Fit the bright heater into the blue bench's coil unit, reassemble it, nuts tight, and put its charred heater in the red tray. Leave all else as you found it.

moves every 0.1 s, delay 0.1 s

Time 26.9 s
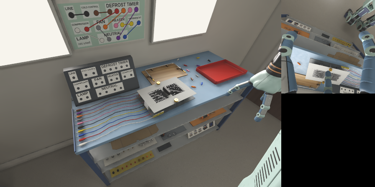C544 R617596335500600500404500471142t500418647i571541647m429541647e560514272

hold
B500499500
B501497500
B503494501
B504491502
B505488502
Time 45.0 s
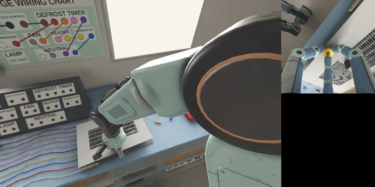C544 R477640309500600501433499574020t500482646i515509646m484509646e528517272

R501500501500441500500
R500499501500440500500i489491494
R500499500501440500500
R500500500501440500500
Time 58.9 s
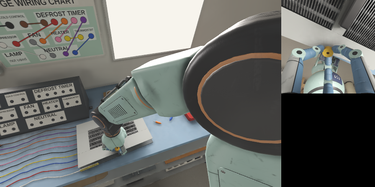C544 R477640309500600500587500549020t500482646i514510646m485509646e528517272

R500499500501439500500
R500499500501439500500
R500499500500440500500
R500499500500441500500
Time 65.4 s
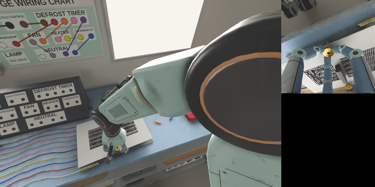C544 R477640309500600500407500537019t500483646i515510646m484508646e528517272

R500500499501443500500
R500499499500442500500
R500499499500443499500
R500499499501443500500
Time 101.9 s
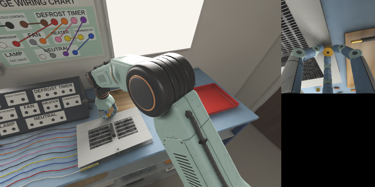C544 R459639355500600500521500598021t500481647i515510647m484507647e511538296

R500500500500444500500i488491493m515495492
R500500500500443500500
R500499500500443500500i488490493m514496493
R500499500501443500500
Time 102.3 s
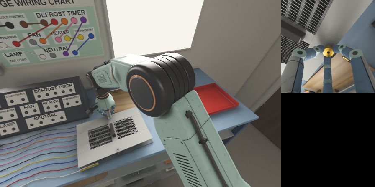C544 R459640355500600500441500581019t500482646i515510647m485507647e511538296

R500499500501443500500i489490493
R500499500500443500500
R500499500500443499500
R500499499501443500500
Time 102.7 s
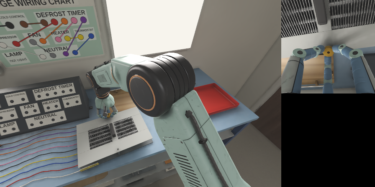C544 R459640355500600500400500509019t500483646i516510647m485508647e511538296

R500499499501443500500
R500499499500442500500
R500499499500443499500
R501499500501443500500
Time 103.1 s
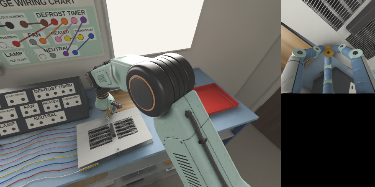C544 R459639355500600500427500431019t500482646i516510647m485508646e511538296

R501500500501442500500i488490493m514496493
R501500500500444500500
R501500500500443499500
R501500500501443500500
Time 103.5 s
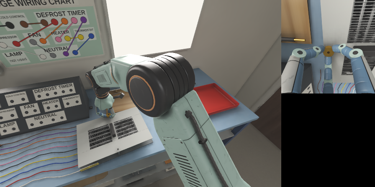C544 R459639355500600500505500400019t500482646i516509647m486509646e511538296

R501500500501447500500
R502499500500466500500
R501498501
R501498501500498500500
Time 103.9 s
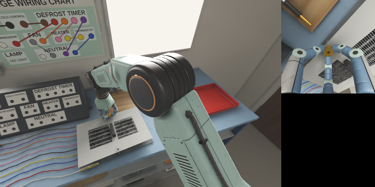C544 R459639355500600500553500415019t500482646i517509647m486509646e511538296

hold
hold
hold
R501498501
R501495500i486491492m513496494
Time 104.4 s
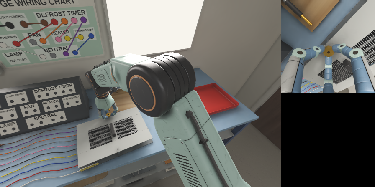C544 R459639355500600500553500415019t500482646i517509647m486509646e511538296

R501492500
R502489501500502500500
R510488504500509500500
R522489508500517500500
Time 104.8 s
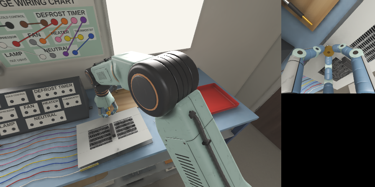C544 R461634356500600500548500412020t500482646i517509647m487509646e513536295

R536493513500524500500
R546498517500528500500
R550500519500529500500i485492492m512495494
R551500520500530499500
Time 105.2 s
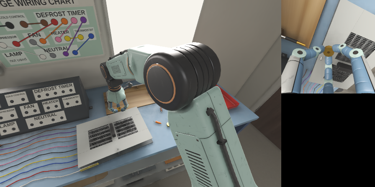C544 R479633362499600500511500401020t500483646i517509647m487509646e522532295

R551500519499530499500
R551500519499530500500
R551500519500530500500
R550503518500531499500
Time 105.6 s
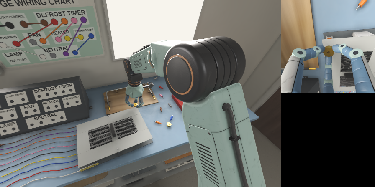C544 R502633370499600500466499406019t500483646i517510647m486509646e530530298

R543516516500534499500
R534529513500535499500
R519537508500531499500
R507539503500525500500
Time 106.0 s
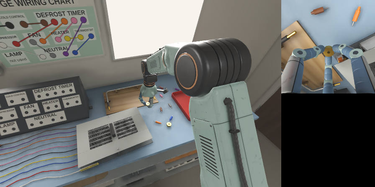C544 R517644375500600499425500434019t500483646i517510647m486509646e534534304

R501532500500515500500
R500522499501507500500
R499510500t501509497m511495495
R499503500
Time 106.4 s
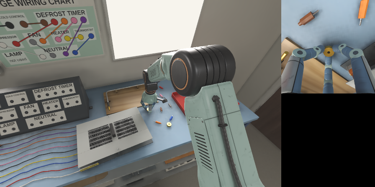C544 R517654375500600500416500446019t500483646i517510647m486509646e534538307

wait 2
Rt501507497i489493494m509497496
R500499500t500502499i496498498m503499499
Rt500499500i501500500m499501500
R500496500t500497500i503501500m497502500
R500485500t500495500i504502500m496502500
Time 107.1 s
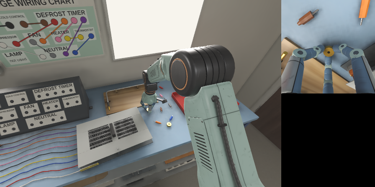C544 R517653375500600500416500445023t500481647i518511647m485509647e534538307

R500472499500501500500t500486499i511506499m488507499
R499461498500502500500t500489500i508505500m490506500
R495457495499503500500i505503500m493504500
R485463487499504500500t500499500
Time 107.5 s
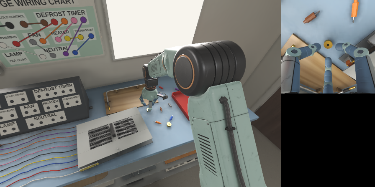C544 R516640374500600501415500447045t500469647i526516647m475515646e535532301

R474474477500504500500m499500500
R467486470500504500500
R464495468499504500500
R462500467499503500500
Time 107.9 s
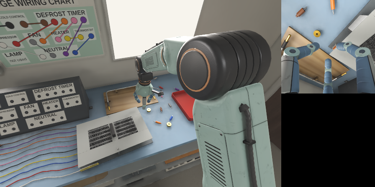C544 R505630364500600501412500452046t500469647i526516647m474515646e532526292

R462501467500503500500
R463500467500503500500
R463500466499503501500
R463500467499503501500
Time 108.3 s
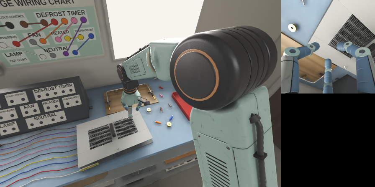C544 R488631350501600501410501457046t500469647i526516647m473515647e527523286

R463500467499503500500
R464500468499503500500
R468500471500503501500
R475503478500503501500
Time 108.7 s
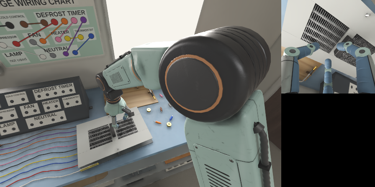C544 R472631337501600500408501461046t500469647i526516647m473515647e522523282

R484505485
R492504493
hold
R500500500
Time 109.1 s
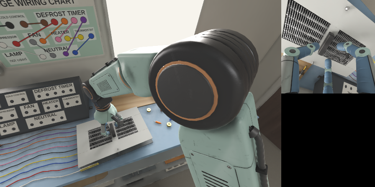C544 R466632331500600500407500463046t500469647i526516647m473515647e520523281

hold
R500501500t500505500i496497500m504498500
R500508500
R500515500t500505500i496497500m504498500
R500517500t500505500i496497500m504498500
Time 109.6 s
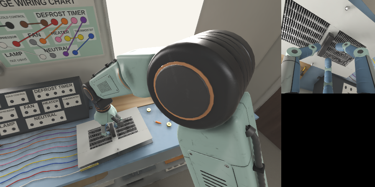C544 R466635331500600500407500463037t500474647i523513647m477514647e519524282

R500515500t500505500i496498500m504498500
R500510500t500505500i495498500m504497500
R500505499t500499500i495498500m504497500
Ri496497500m504497500
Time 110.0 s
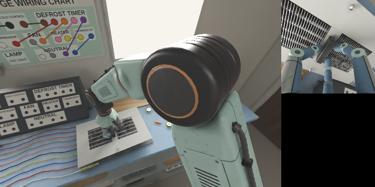C544 R466640331500600500407500463028t500477647i518511647m481511647e518526284

Ri496497500m504498500
Ri495497500m504498500
Ri495497500m504498500
Ri495497500m504498500
